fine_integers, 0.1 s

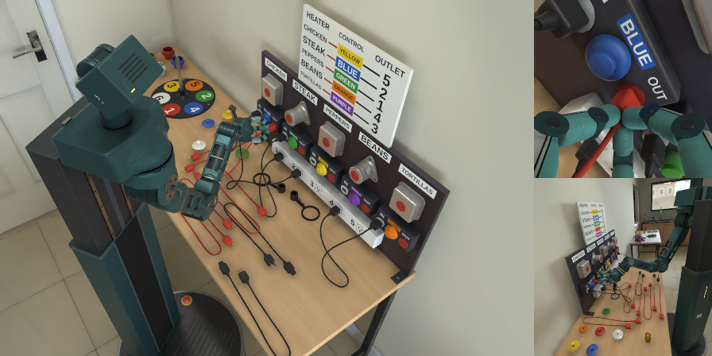R 113 625 187, 48 78 -40, 84 -29 46, 5, tips 0 -12 151, 7 4 149, -11 6 150. Base. Camera 603 -570 1308, -25 63 -73, 92 38 1
11323,62456,18730,-17388,-16856,-15438,530,0,-1212,15094,729,421,14943,-1066,615,15013,0,0,0

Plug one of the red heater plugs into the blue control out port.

11212,62211,19014,-17394,-16853,-15433,0,0,-1112,15094,629,421,14943,-966,515,15013,-5,0,2
